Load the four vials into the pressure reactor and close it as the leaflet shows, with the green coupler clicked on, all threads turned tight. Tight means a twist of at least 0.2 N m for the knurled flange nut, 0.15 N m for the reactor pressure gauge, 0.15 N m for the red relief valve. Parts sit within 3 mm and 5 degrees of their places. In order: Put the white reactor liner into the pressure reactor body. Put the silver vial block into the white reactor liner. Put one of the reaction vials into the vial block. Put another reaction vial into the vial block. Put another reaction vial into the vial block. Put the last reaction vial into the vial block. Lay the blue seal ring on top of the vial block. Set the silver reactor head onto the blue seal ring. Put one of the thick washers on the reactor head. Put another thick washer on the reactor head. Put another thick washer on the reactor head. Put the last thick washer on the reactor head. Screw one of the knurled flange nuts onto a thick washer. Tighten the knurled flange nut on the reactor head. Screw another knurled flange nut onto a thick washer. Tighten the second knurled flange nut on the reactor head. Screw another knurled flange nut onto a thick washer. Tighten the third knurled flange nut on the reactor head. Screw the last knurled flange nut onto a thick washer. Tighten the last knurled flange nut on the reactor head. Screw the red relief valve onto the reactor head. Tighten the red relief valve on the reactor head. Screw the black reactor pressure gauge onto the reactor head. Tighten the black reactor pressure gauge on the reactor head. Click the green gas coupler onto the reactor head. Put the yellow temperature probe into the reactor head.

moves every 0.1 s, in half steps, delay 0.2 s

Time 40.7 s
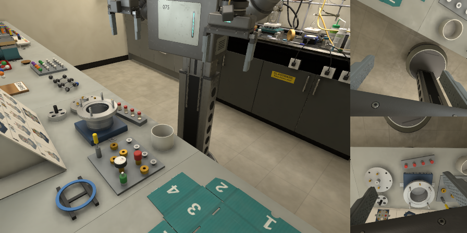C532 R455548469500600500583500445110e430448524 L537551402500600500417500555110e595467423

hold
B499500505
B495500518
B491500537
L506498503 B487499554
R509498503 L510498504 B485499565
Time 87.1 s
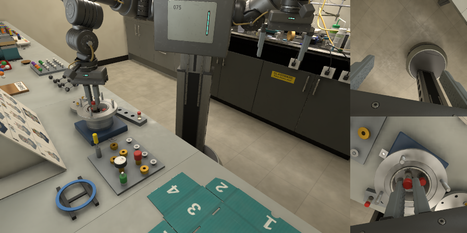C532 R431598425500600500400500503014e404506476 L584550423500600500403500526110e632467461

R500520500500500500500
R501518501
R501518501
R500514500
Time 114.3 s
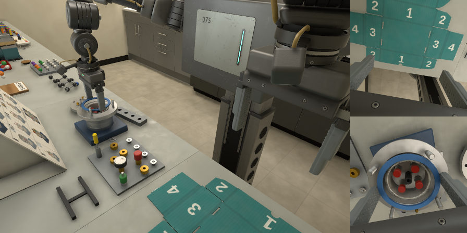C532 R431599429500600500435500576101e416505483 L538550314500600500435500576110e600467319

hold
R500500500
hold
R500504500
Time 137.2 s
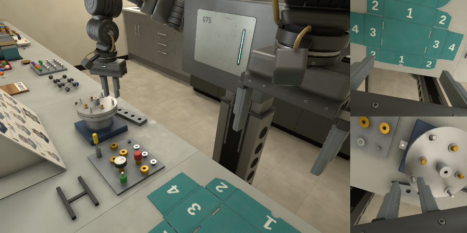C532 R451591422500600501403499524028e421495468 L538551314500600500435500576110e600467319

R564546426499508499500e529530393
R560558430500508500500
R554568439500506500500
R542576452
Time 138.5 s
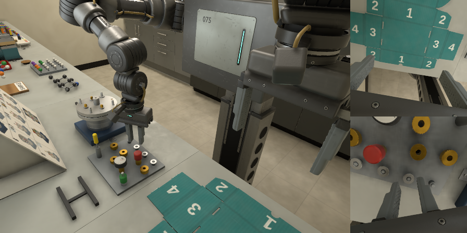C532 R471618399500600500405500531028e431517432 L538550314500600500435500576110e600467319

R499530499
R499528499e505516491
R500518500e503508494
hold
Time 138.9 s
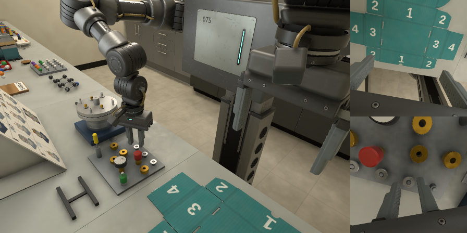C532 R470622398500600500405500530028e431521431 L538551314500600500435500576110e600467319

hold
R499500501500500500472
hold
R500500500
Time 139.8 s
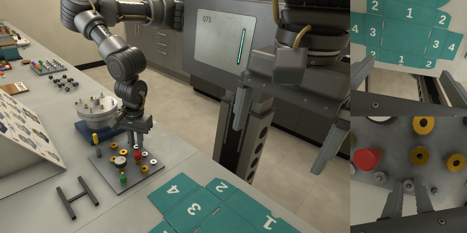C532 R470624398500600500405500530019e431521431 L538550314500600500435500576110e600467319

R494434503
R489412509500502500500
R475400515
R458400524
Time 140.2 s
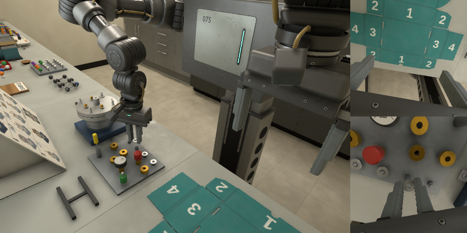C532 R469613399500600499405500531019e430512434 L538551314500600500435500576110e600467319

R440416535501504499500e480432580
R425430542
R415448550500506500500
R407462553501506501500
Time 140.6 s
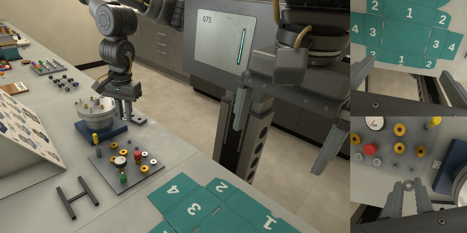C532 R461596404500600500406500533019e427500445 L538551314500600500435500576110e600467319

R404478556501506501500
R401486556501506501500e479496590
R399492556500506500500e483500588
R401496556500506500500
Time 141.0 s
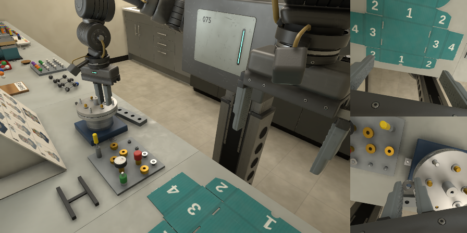C532 R442589415500600500407500536019e422496465 L538550314500600500435500576110e600467319

R404502556500506500500
R413512550500506503500
R436522536
R465526520501502501500
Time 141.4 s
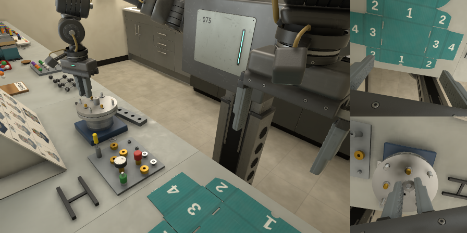C532 R421589427501600500409501541019e418498485 L538550314500600500435500576110e600467319

R486518509
R497506500
hold
hold
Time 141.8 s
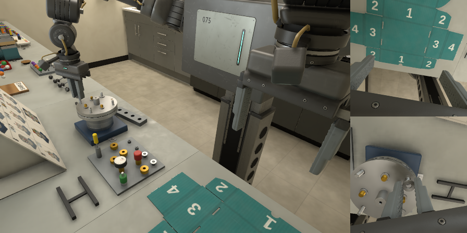C532 R416593430500600500409500542019e417501487 L538550314500600500435500576110e600467319

hold
hold
R500504500
R503510500
R503512500
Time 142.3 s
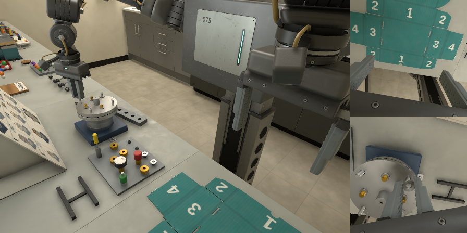C532 R416593430500600500409500542019e417501486 L538550314500600500435500576110e600467319

R501510501
R500506500
R500502500
hold
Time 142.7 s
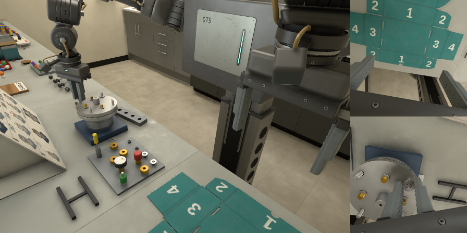C532 R416595430500600500409500542019e417502486 L538550314500600500435500576110e600467319

hold
hold
R500508500
R500518500
R500522500
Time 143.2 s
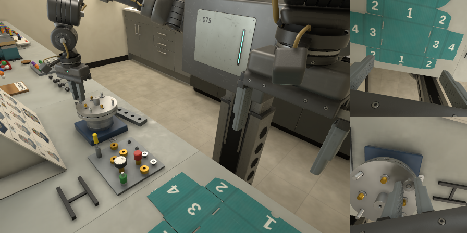C532 R416595430500600500409500542019e417502486 L538550314500600500435500576110e600467319

R500516500
R500508500
hold
hold
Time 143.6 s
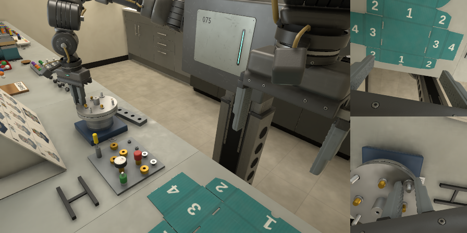C532 R416599430500600500409500542019e416504485 L538550314500600500435500576110e600467319

R501500501500500500510
R500500500500500500509
hold
R500500500
hold
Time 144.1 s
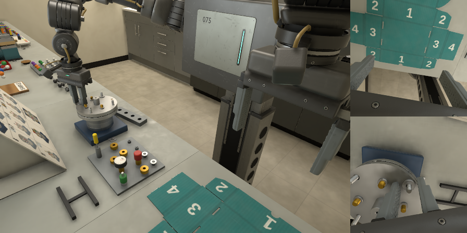C532 R416599430500600500409500542029e416505485 L538550314500600500435500576110e600467319

hold
R500486500
R503468500e507474504
R514444491
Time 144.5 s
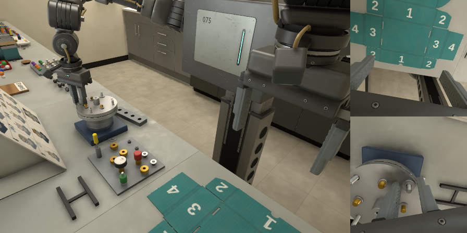C532 R416599430500600500409500542028e416505485 L538550314500600500435500576110e600467319

R532432480500502500500
R555444464
R575468452500502500500
R587500445500502500500
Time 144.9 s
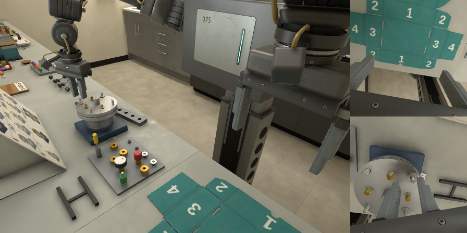C532 R420588427500600500409500542028e419497484 L538550314500600500435500576110e600467319

R589522443500504500500e511500420
R587538445e512510410
R586542446499504499500e515516410
R586546446
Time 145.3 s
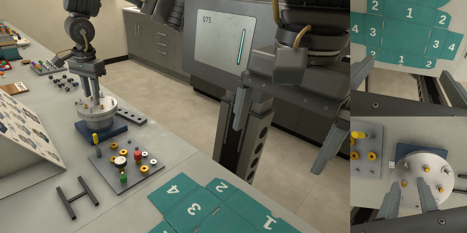C532 R437589416499600500410499544028e421496468 L538551314500600500435500576110e600467319

R586546446500504497500
R586546446
R584546448500504500500
R584548448
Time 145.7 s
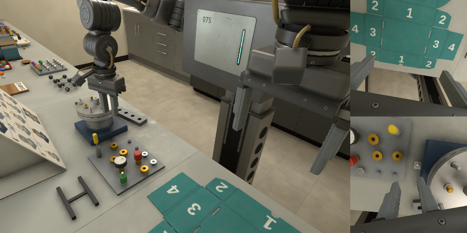C532 R452597407500600500411500546028e424500454 L538550314500600500435500576110e600467319

R580550449
R573556454500502500500
R565558460e541546429
R546552472499502499500e534538449
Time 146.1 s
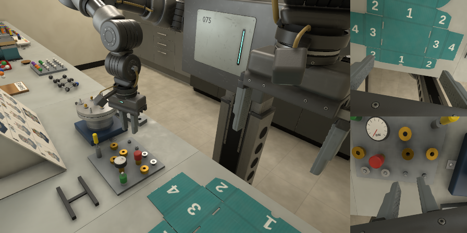C532 R471608395500600500412500548028e434511430 L538550314500600500435500576110e600467319

R525538485e516530474
R507520496e507520490
hold
hold
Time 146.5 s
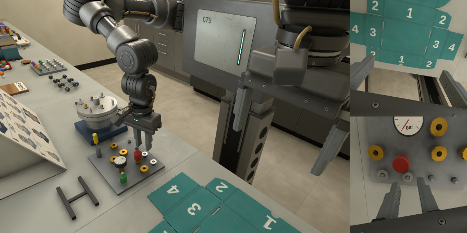C532 R478617390500600500413500549028e438516423 L538551314500600500435500576110e600467319

R500500500
hold
hold
R500510500
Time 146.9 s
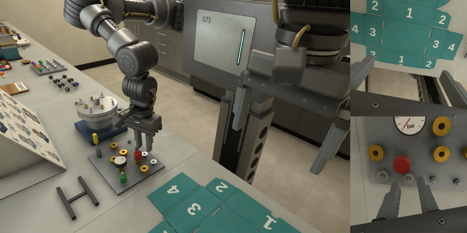C532 R479618390500600500413500549028e438517423 L538550314500600500435500576110e600467319

R500522500
R500532500
R499530499
R500520500
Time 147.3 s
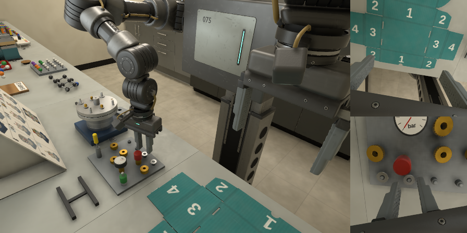C532 R479620390500600500413500549028e438519423 L538550314500600500435500576110e600467319

hold
hold
R499498501500500500472
hold
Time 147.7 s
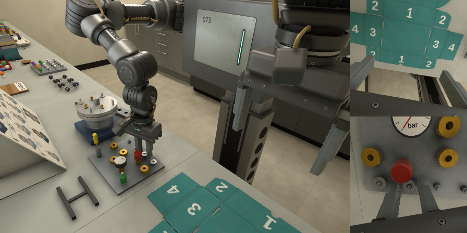C532 R479624389500600500413500549028e438522422 L538550314500600500435500576110e600467319

R500500500
hold
hold
hold
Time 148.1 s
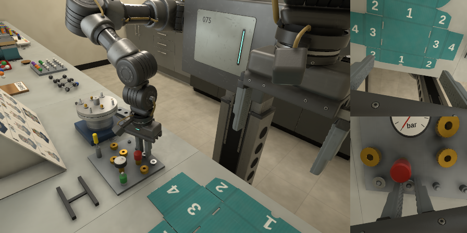C532 R479624390500600500413500549019e438522422 L538550314500600500435500576110e600467319

hold
R500486500
R496468502
R479446511500502500500
R458432521
R435430535500504500500
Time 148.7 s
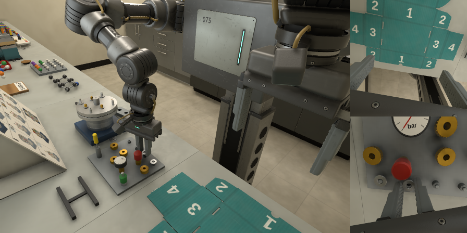C532 R478621390500600500413500549019e438520423 L538551314500600500435500576110e600467319

R421438541e457442578
R414446545501504501500
R412448544501504501500
R414448545500504500500
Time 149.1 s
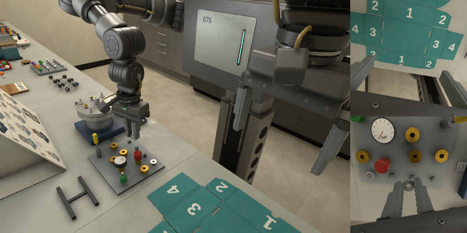C532 R465607396500600500414500550019e429507439 L538550314500600500435500576110e600467319

R412448544500504500500
R414450545500504500500
R412450544501504501500
R421464541501504501500e490476570
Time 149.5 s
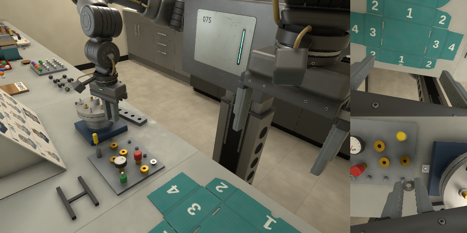C532 R450598404500600500415500553019e423502453 L538551314500600500435500576110e600467319

R429480535e492486555
R453504524500502500500
R475518512
R492518503
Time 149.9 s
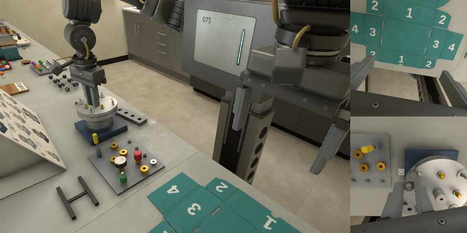C532 R432590413500600500416500555019e420497469 L538550314500600500435500576110e600467319

R497508500
hold
hold
hold
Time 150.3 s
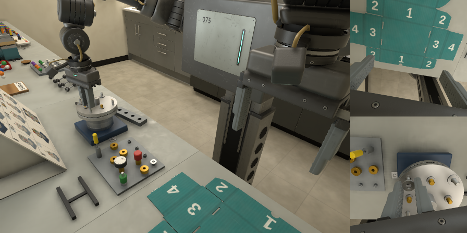C532 R430593414500600500417500555019e419499470 L538550314500600500435500576110e600467319

hold
R500506500
R503510500
R501512501
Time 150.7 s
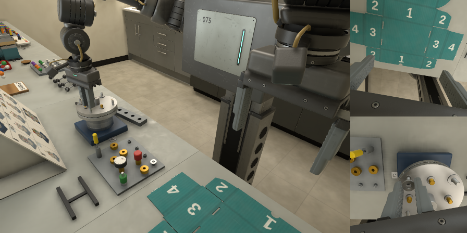C532 R430593414500600500417500555019e419499470 L538550314500600500435500576110e600467319

R500510500
hold
hold
hold
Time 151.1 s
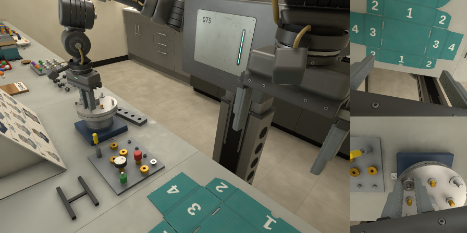C532 R430595414500600500417500555019e419501469 L538550314500600500435500576110e600467319

R501508501
R501518501
R500522500
R500516500
R500508500
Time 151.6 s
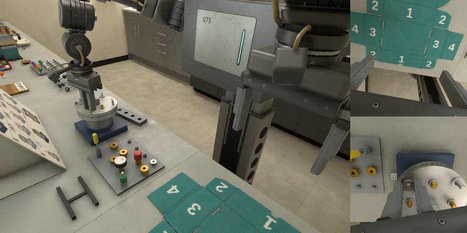C532 R431597414500600500417500555019e418503469 L538550314500600500435500576110e600467319

hold
hold
hold
hold
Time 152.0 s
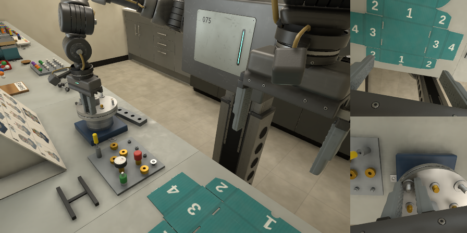C532 R431599414500600500417500555019e418503468 L538550314500600500435500576110e600467319

R500500500500500500510
R500500500500500500508
hold
hold
hold
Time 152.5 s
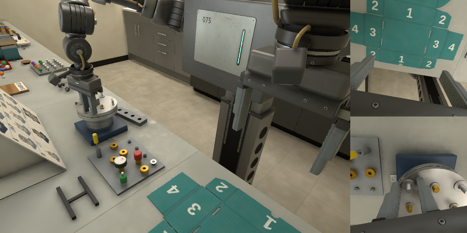C532 R431599414500600500417500555027e418503468 L538550314500600500435500576110e600467319

hold
R500484500
R503466500
R511450494
R528448485500502500500
R554468468e521470460
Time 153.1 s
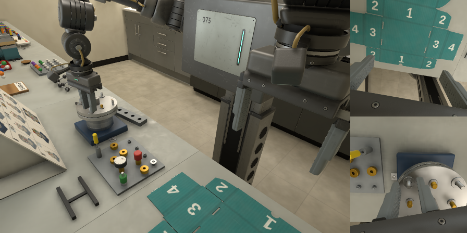C532 R431594414500600500417500555027e419500469 L538550314500600500435500576110e600467319

R580494452500504500500
R594512443
R601514438500504500500
R603514440501504499500
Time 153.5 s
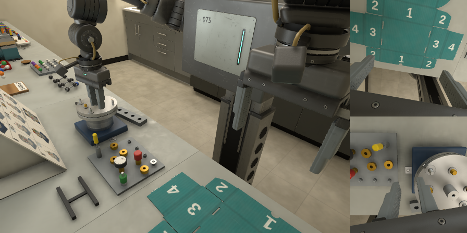C532 R443590407500600500418500557027e422496462 L538550315500600500435500576110e600467319

R601512441500504500500e548504405
R604512441500504500500e555504403
R603512440500504500500e560508406
R601512438499504499500e563512411
